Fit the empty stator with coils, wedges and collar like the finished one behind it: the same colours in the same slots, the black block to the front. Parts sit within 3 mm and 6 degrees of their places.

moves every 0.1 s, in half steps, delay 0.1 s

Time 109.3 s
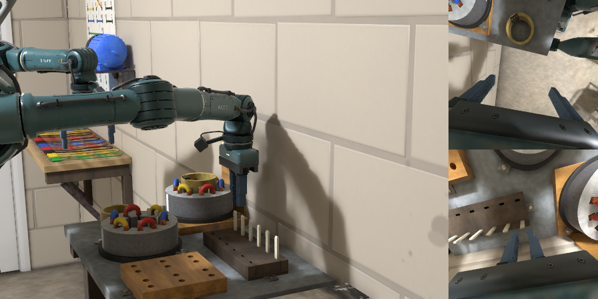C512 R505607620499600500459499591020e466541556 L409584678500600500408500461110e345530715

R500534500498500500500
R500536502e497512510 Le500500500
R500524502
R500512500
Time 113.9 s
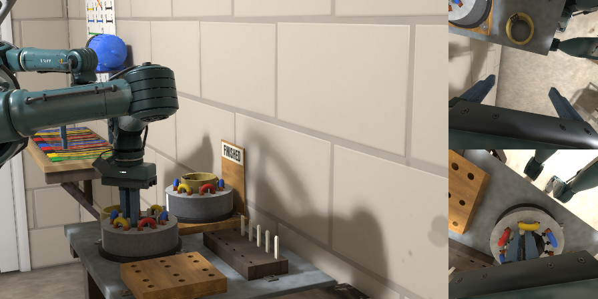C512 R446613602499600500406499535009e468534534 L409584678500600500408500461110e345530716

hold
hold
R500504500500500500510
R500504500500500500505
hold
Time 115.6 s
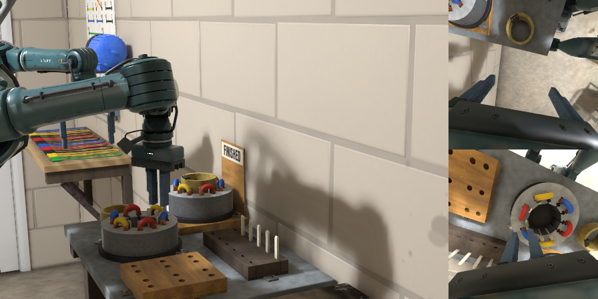C512 R465602605499600499417500556020e468530532 L409584678500600500408500461110e345530716

R613512513500536498500
R613514515500538498500
R611514515500538498500
R607514514500536498500
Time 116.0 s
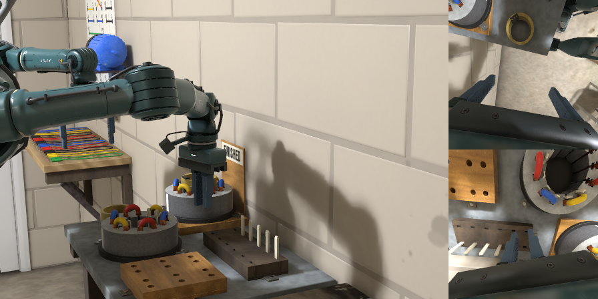C512 R489604608499600500435500576020e468534537 L409584678500600500408500461110e345530716

R591512512500534498500
R567510510500530498500
R538506506500520498500
hold
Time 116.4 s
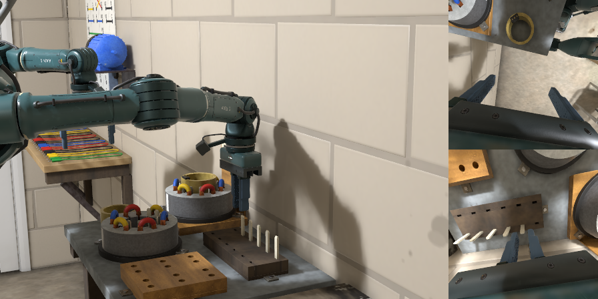C512 R508607610499600500456500590020e468540548 L409584678500600500408500461110e345530715

hold
hold
R500516500e500504502
R502532502500498500500e499510510
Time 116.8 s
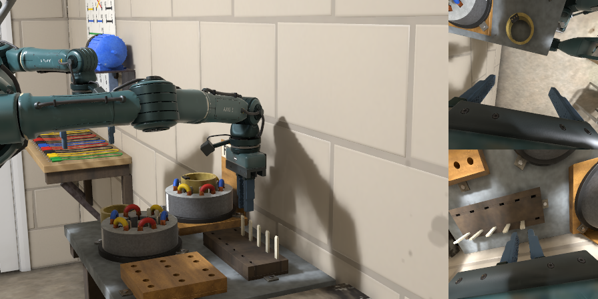C512 R509607611500600500459500591020e468540549 L409584678500600500408500461110e345530715

R500534502
R500524500
hold
R500504500
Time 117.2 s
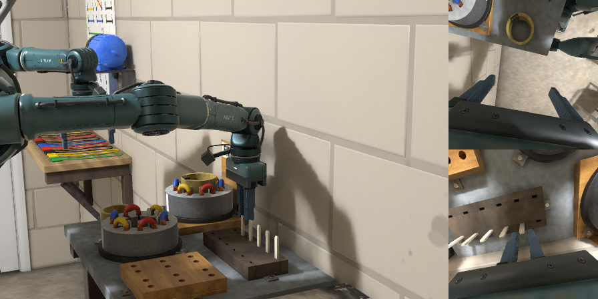C512 R509613611500600500458500591020e467543550 L409584678500600500408500461110e345530716

hold
R500500500500500500480
hold
hold
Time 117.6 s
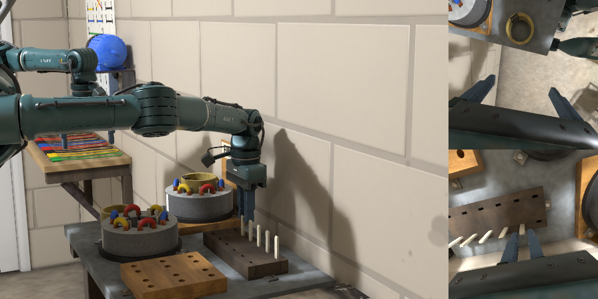C512 R509614611500600500458500591015e467543550 L409584678500600500408500461110e345530716

hold
hold
hold
R500492500
R500480500
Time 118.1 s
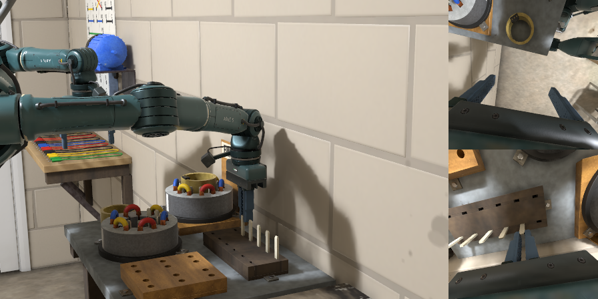C512 R509614611500600500458500591009e467543550 L409584678500600500408500461110e345530716

R500458500
R500438500
R490426501500498500500
R474424499500494500500
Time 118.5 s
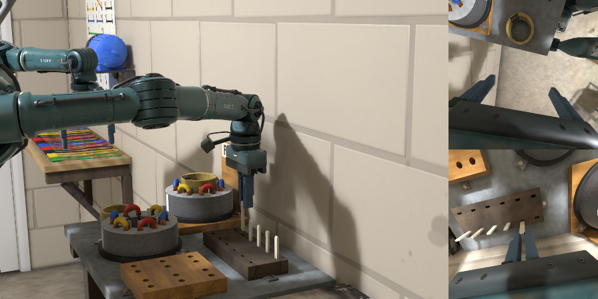C512 R509601611500600500458500591009e468537548 L409584678500600500408500461110e345530716

R450434496500492500500e498450464
R422450493500490500500e499452456
R402468493500490502500e498462451
R392480492500490502500e497472455
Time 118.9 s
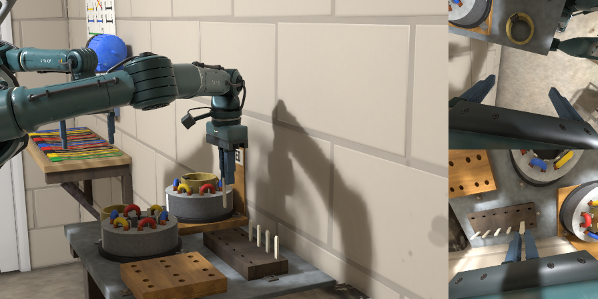C512 R497591610501600500453500588009e467529542 L409584678500600500408500461110e345530716

R390490491500490502500e496478463
R388498491500488502500e497486473
R392502494500488502500e496486483
R392506494500490502500
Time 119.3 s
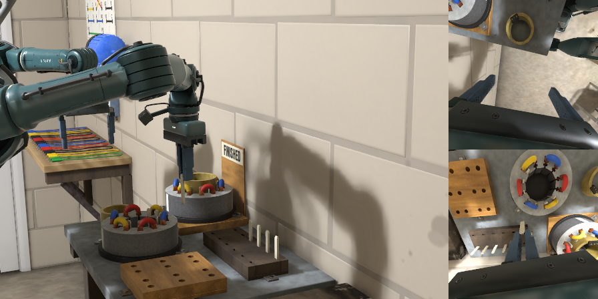C512 R471589607501600500445500583009e466523533 L409584678500600500408500461110e345530716

R390510491500490502500
R390512491500490500500
R402512493500490500500
R422510495500490502500e498492516
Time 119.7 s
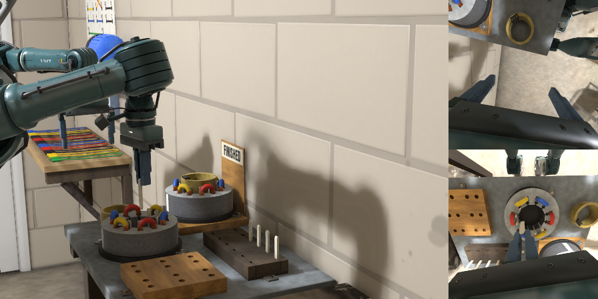C512 R451591606501600500440501580009e466522533 L409584678500600500408500461110e345530715

R448508496500492502500e499494512
R476504497e499498506
Re500500502
hold
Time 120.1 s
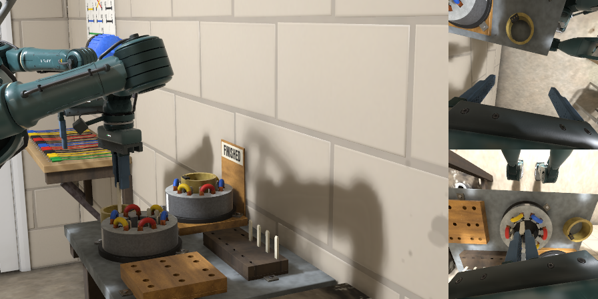C512 R442592605500600500436500577009e466521535 L409584678500600500408500461110e345530716

hold
R502520502
R502538502500502502500
R500542500
R500536500500500500500
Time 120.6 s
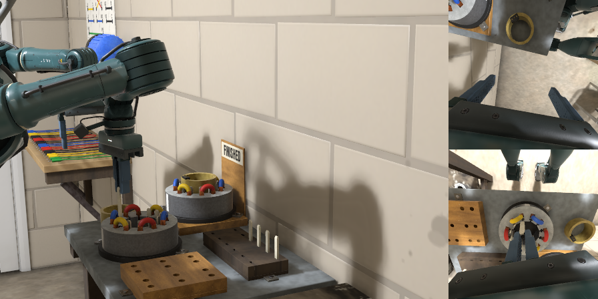C512 R442596605500600500437500577009e466523536 L409584678500600500408500461110e345530715

R500536500
R500540500
R500544500
R500546500e503518512
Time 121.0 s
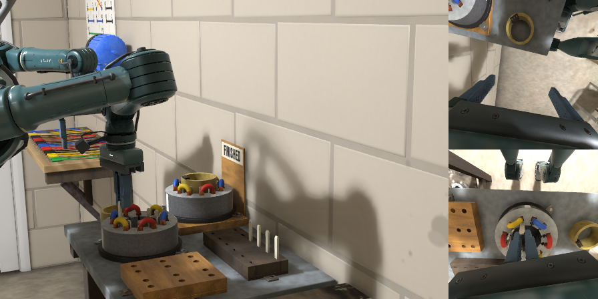C512 R442604605500600499437500577009e467528537 L409584678500600500408500461110e345530716

R500540500
R500530500
R500516500
hold
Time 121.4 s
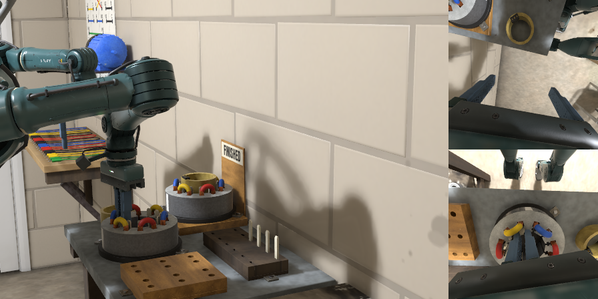C512 R442612605500600500437500577009e468531539 L409584678500600500408500461110e345530716

hold
R500504500500500500510
R500504500500500500505
hold
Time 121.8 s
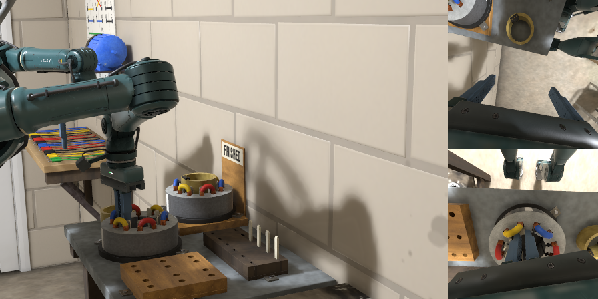C512 R442613605500600499437500577014e468531540 L409584678500600500408500461110e345530716

hold
R500490500
R500472500
R500456500
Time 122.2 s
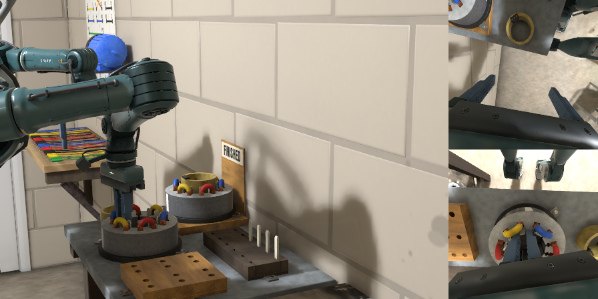C512 R442612605500600500437500577014e468532540 L409584678500600500408500461110e345530716

R502448500
R518456498500502500506
R551472496500506500500
R581488495500510500500
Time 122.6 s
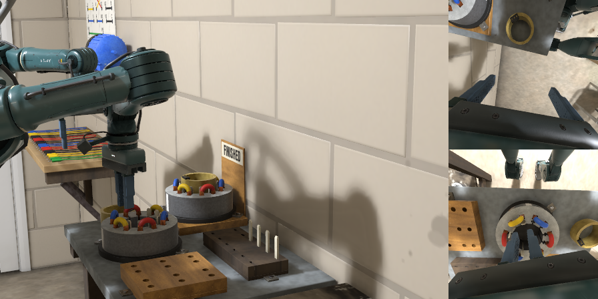C512 R447602605500600500438500579020e467527535 L409584678500600500408500461110e345530716

R597500495500510500500e501506476
R605506494500510500500e500506482
R607506494500510500500
R607508494500510500500
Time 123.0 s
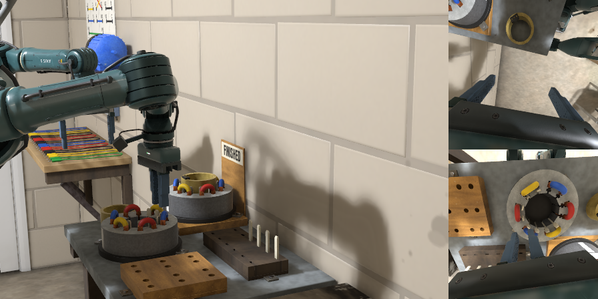C512 R465602604500600500443500582020e467528532 L409584678500600500408500461110e345530715

R607510494500510500500
R605510494500510498500
R605510494500512498500e504514521
R605510494498512498500
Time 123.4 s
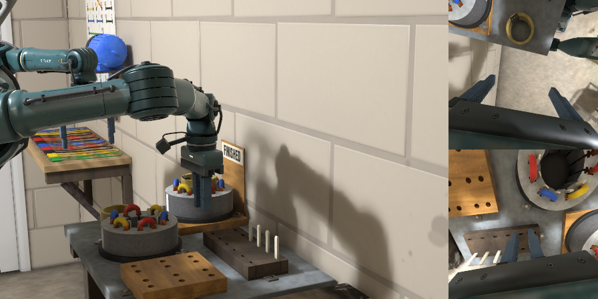C512 R491604603499600500451500587020e468533533 L409584678500600500408500461110e345530715

R607512494498510498500
R593512495500510498500
R577510497500510498500
R551506498500506498500
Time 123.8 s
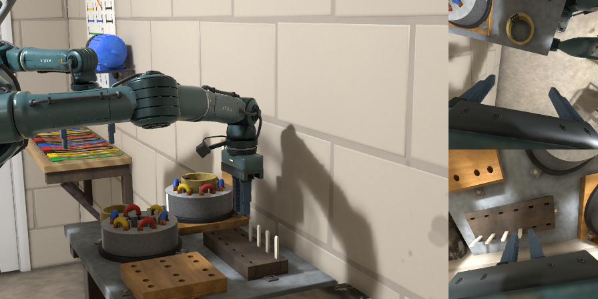C512 R509607602499600500457500590020e469537539 L410584678500600500408500461110e345530716

R522502501
R506500501
hold
hold
R500516500500502500500
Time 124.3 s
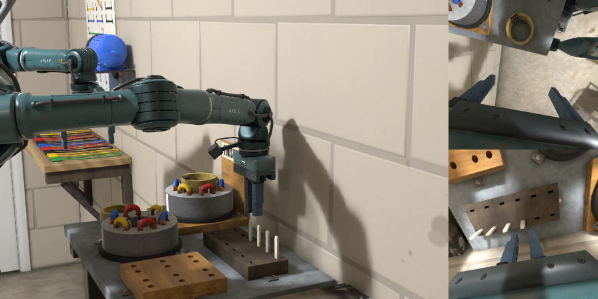C512 R513607602500600500459500591020e469539543 L409584678500600500408500461110e345530716

R500532500
R498536500
R498524502502500500500
hold
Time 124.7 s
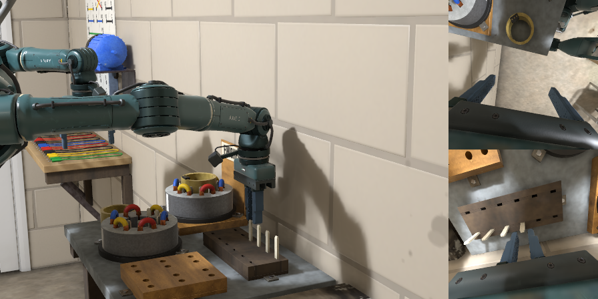C512 R513612602500600500459500591020e469542543 L409584678500600500408500461110e345530716

R500504500
hold
R500500500500500500480
hold
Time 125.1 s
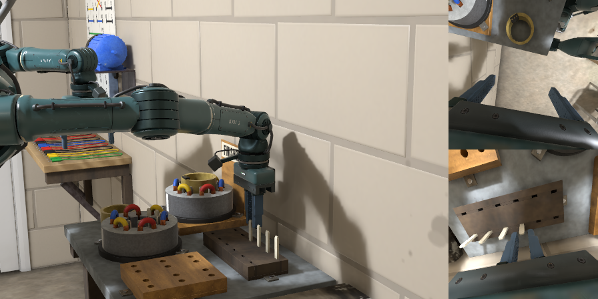C512 R513614602500600501459499591020e469543543 L409584678500600500408500461110e345530716

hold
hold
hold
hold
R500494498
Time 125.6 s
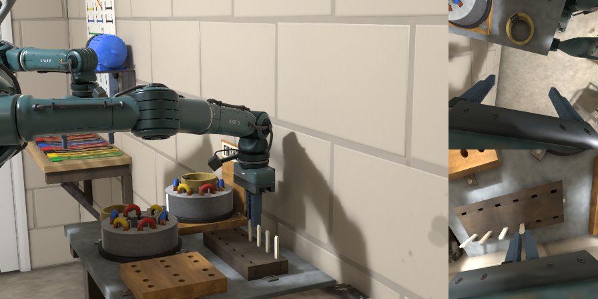C512 R513613602500600501459499591009e469543543 L409584678500600500408500461110e345530716

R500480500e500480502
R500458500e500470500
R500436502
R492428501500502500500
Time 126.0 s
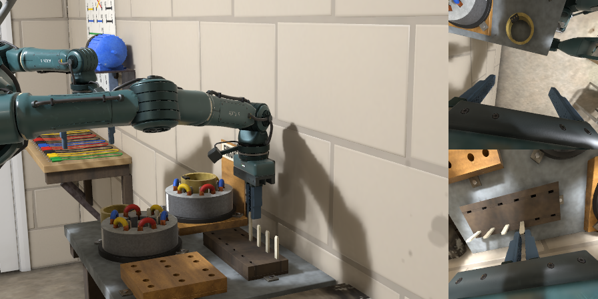C512 R513606602500600501459499591010e468538542 L409584678500600500408500461110e345530716

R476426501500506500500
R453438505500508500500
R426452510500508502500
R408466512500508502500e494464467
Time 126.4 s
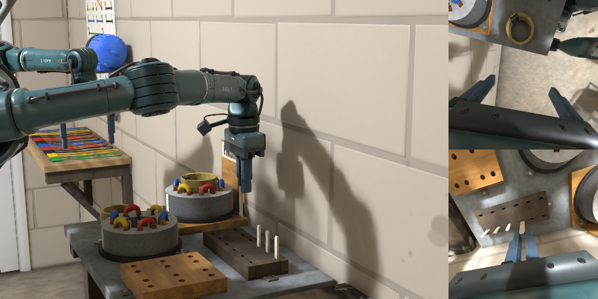C512 R506593602500600501463500593009e468532538 L409584678500600500408500461110e345530716

R402478513500510502500e493466473
R400488513500510502500
R398494510500510502500
R398498512500508500500
